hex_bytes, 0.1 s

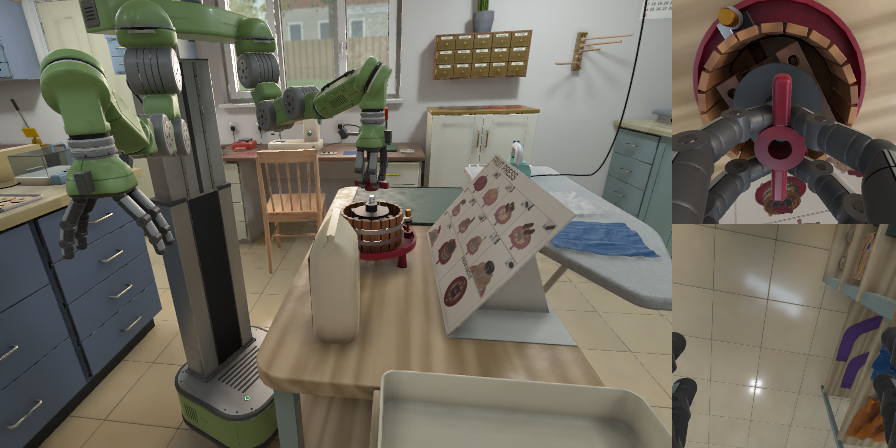R -372 247 561, 0 100 0, 100 0 5, 126, tips 18 -74 147, 18 74 147, -18 74 147, -18 -74 147. L 84 254 928, -1 100 1, 44 0 90, 4, tips 19 8 145, 18 -12 147, -18 -13 146, -18 8 146. Base. Camera 462, -1 37 93, 100 3 0

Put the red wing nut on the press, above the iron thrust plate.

8008008008008008000008008008008008008008008008008008008007F97EF813800800800FFF800800800800800800800800800800800800800800800
